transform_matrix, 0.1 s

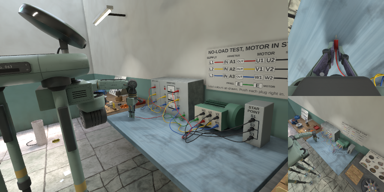R 555 245 39, -6 9 -99, 81 58 0, 11. Base. Camera 97 -759 437, 48 85 -23, 86 -51 -8
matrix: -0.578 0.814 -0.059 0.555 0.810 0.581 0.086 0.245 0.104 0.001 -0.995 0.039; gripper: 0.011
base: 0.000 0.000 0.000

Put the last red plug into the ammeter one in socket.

matrix: -0.519 0.853 -0.054 0.561 0.849 0.522 0.089 0.243 0.104 0.000 -0.995 0.062; gripper: 0.000
